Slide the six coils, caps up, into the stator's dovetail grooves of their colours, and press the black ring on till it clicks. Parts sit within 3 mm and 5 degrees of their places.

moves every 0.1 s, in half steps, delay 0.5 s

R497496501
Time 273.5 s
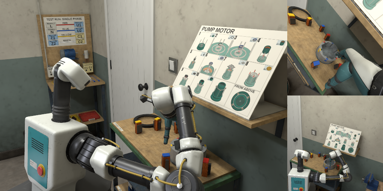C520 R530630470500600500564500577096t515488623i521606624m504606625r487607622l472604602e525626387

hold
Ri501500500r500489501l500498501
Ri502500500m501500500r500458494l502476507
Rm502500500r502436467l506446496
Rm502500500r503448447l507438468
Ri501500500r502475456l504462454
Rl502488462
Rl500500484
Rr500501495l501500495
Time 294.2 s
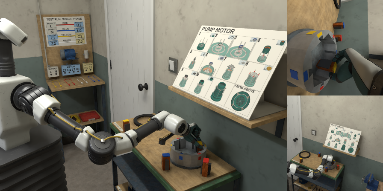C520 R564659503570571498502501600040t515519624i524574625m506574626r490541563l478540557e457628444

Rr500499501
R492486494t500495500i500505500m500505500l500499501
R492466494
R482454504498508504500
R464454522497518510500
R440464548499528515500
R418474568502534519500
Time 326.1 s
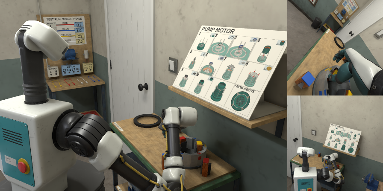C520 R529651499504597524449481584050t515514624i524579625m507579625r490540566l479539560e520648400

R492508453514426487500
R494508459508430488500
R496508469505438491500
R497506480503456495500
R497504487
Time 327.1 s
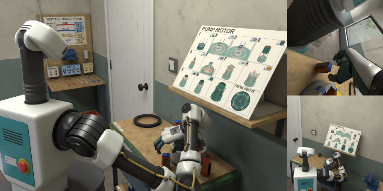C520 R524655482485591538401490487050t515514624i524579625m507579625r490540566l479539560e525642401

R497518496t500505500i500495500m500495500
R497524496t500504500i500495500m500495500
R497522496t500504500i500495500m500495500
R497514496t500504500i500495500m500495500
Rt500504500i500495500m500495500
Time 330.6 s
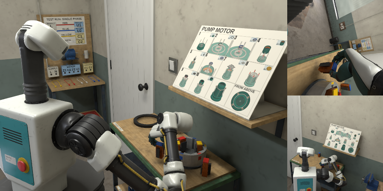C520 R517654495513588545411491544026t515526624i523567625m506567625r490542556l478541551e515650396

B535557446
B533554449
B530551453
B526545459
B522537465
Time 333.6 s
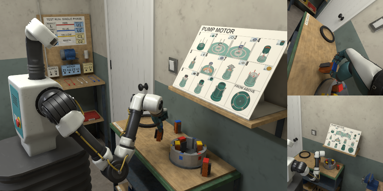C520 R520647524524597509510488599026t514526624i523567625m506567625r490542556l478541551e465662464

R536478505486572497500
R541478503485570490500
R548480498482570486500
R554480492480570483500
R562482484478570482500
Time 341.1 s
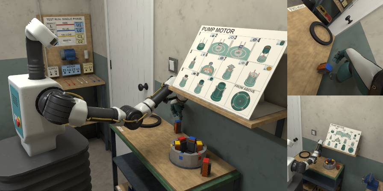C520 R549652568520597509467498594041t515519624i524575625m507575626r490540566l478539560e480623503

R492530498t500504500i500496500m500495500r500500501
R490520497t500501501i500497501m500496501l500500501
R490512497t500503500i500495500m500495500
Rt500503500i500495500m500495500
Rt500504500i500494500m500495500
R491498495t500504500i500495500m500499500
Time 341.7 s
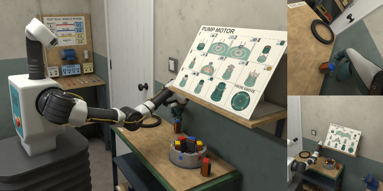C520 R549658568520598509467498594031t515525624i524570625m506570625r490540565l479539559e480625502

Rt500504500i500494500m500501500
Rt500505499i500496499m500496499r500500499
Rt501514495i499492497m499490496r500500497l500500498
Rt503523491i498488495m499486494l501500497
R491492495499504497500t503524491i498488495r500500497
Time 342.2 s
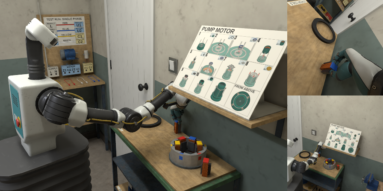C520 R549660568520597509467498594021t516528624i524564626m506564626r490540566l479539560e480626502

R487480495500512496500t504525491i498487495m500488495r500500497l501501497
R478470491499524493500r500500497
R469468482500532491500r500500497l500500498
R460468473501538489500m499487495r500500497l500500498
R454468458501544489500
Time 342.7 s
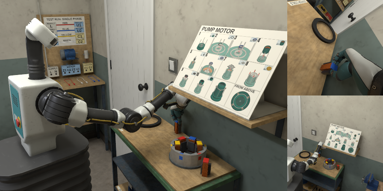C520 R549660567521597509468498595018t515530624i524563625m506563625r490540563l479539557e479627502

R446466448504550488500i497486495r500501497l500501498
R445460427506552492500
R451450403510552498500
R465440383512548504500r500501499l500501498
R484438373512540508500
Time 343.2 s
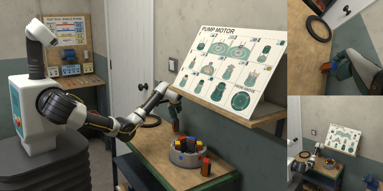C520 R544655563528596503490499600018t515530624i524563625m507563625r490540559l479540554e472638502

R502438369509532509500
R518444368503524508500r500501499
R528454366496520507500
R535468365492518507500
R538488369492518507500
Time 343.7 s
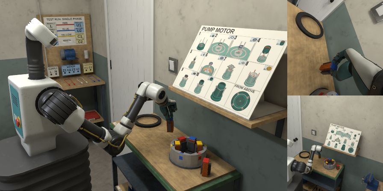C520 R533643538530595498535491593018t516530624i524563625m507562626r490541557l478541551e461654493

R538510378492514507500
R529528400495512506500
R516538438
R503532472501502503500
R498516490
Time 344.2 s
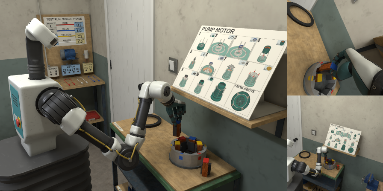C520 R539634509524597492550495587018t516530624i523563625m507562626r490542556l478541551e477652467

hold
hold
hold
R496502494503500495500
R496506494505500491500
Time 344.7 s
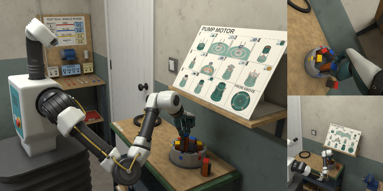C520 R545642493519598489555499583018t516530624i523563625m507562626r490542556l478541551e479646434

R496510495
R496508495
R496506498
R495502497
R496502495
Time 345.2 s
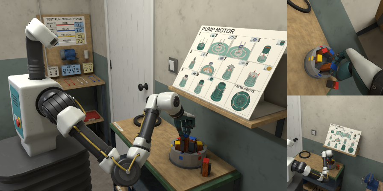C520 R545643493521597490555497584018t516530624i523563625m507562626r490542556l478541551e478645429

R496502495
hold
hold
hold
R496510495
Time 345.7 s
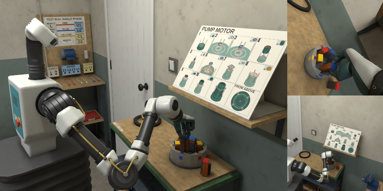C520 R545645493522597491555496583018t516530624i523563625m507562626r490542556l478541551e477646428

R496526495
R496540495
R497540496
R497536496
R496528495
R495516497
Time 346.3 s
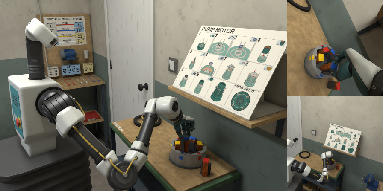C520 R545646493522597491555496584018t516530624i523563625m507562626r490542556l478541551e476647428

R495510497t502518495i499490497m499490496
R497506496t501506499i500496499m499497499
R497502496t500499500i500501500m500501500
R497500496500500500500t500497500i500504500m500503500
Rt500495500i500506500m501505500
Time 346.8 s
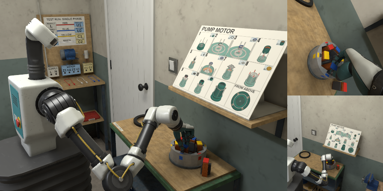C520 R545656493522597491555496583018t516530624i523563625m507562626r490542556l478541551e471651427

Rt500492500i500507500m500508499r500500503l500499504
Rt500492500r500499504l500499503
Rt499492501m499503500r500498508l501498506
Rt499492501m499500500l500500503
R496486494t499483501i500508500m499507500l500500503
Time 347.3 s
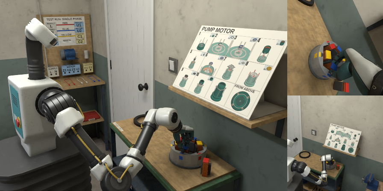C520 R545658493522597491555495584022t516528624i524565625m507565626r490542556l478541551e471651427

R497464492502498501500t499481500r500500502l500500502
R514452480504492505500t500488500r500500502
R542456458507484513500t500501500
R568476429509480518500t501506500l501500501
R581492402514478521500
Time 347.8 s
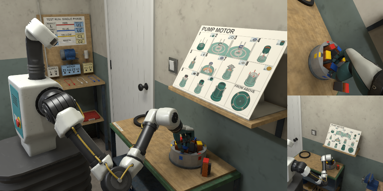C520 R545658493522597491555495584032t515524624i524571626m506571625r490540564l478540556e471651427

R575506397520480519500t500503500
R553512415520484514500l500499501
R526512444516488508500
R505506473
hold
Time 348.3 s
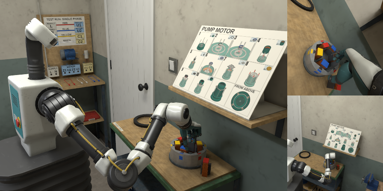C520 R554650484513599497546497589051t515512624i524579626m506579625r490540566l479540558e480632415

hold
hold
R493514496t500505500i500495500m500495500
R493528496
R493536496t500505500i500495500m500495500
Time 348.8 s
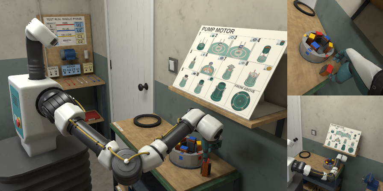C520 R565653470504599510536490593049t515514624i524579626m506579625r490540566l479539560e482626412

R495530497t500504500i500494500m500495500
R493522496t500504500i500494500m500495500
R493512496t500504500i500494500m500495500
Rt500504500i500494500m500495500
Rt500504500i500499500m500501500
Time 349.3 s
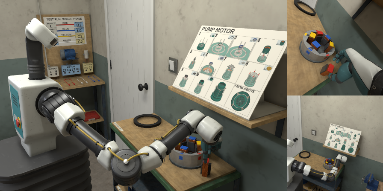C520 R565656470504599509536490593041t515518624i524575626m506574625r490540566l479539560e481627413

Rt499500500i500498500m500499500
Rt501509498i499494498m500495498r500500499l500501499
Rt502518495i498488496m500489496r500500497l501500497
Rt502525492i498486495m500487495
Ri498487496r500500497l501500497
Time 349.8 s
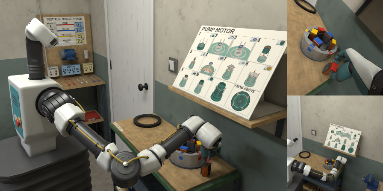C520 R565660471504599509536490593030t515523624i524568626m506568626r490540566l479539560e481629413

Rt502525492i499487496r500500497l501500497
hold
R495486497500504500500r500500497l500500498
R494468499498510499500
R492444503498522499500r500500497l500501498
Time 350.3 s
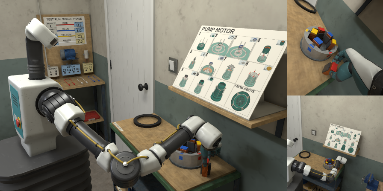C520 R565661471504599509536490593026t515525624i524566625m506567625r490540564l479539557e480629413

R487428507496536498500
R485420512496544498500
R482422518497550496500t503525492r499501498l500501499
R480434530501550494500
R475452545504552493500
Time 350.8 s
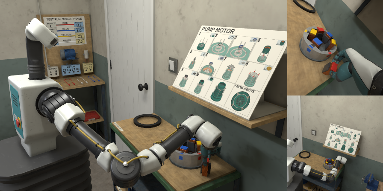C520 R565659471503600509539491592026t515525624i524566625m507567625r491540560l479539554e481628413

R474472561505548494500r500502499l500501499
R473490570505544498500
R478504565504536502500
R483514547501526507500
R489514526498514508500
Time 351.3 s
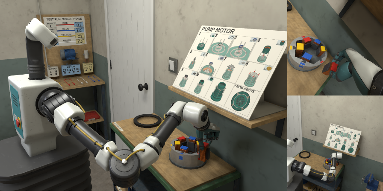C520 R563642476508600504568492573026t515525624i524566625m507567625r490541557l479541552e480626410

R494508508
hold
hold
hold
R497502496497504501500
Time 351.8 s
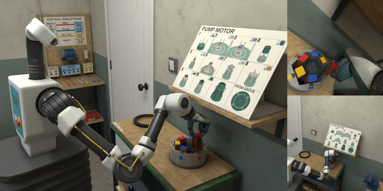C520 R558641491509600504589490545026t515525624i524566625m507567625r490542556l478542551e481646440

R496508495495504502500
R495512497
R496510498
R497506496500502500500
R497502496
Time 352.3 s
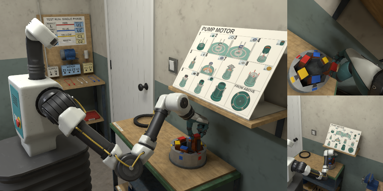C520 R558642492507600504589492544026t515525624i524566625m507567625r490542556l478542551e481647442

R496502498
R496504498
hold
hold
hold
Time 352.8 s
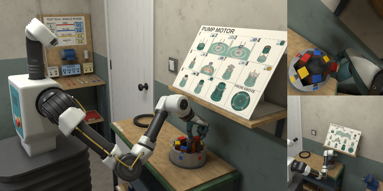C520 R558645492506600501590494543026t515525624i524566625m507567625r490542556l478542551e480648444

R496494495502498501500
R493492496504498500500
R495492497504498500500
R495494497t504525492r500501499
R496496500
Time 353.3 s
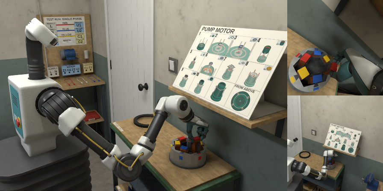C520 R558646492507600501590494543026t515525624i525566625m507567625r490542556l478542551e480649444

R496500500
hold
hold
hold
R496510495
